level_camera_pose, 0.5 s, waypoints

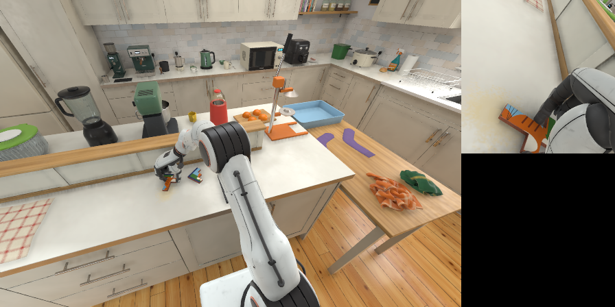R -319 720 610, -1 100 1, -100 -1 7, 29, tips 21 30 176, 22 99 178, 9 61 92, -14 58 82, -30 58 74. Base. Head -17 41. Camera 741, 0 66 75, 100 0 0
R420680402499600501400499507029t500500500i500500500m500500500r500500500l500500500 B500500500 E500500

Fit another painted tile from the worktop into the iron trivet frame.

R427672403499600501402499519015t503526494i503476494m500503497r499502498l500502498 E499500
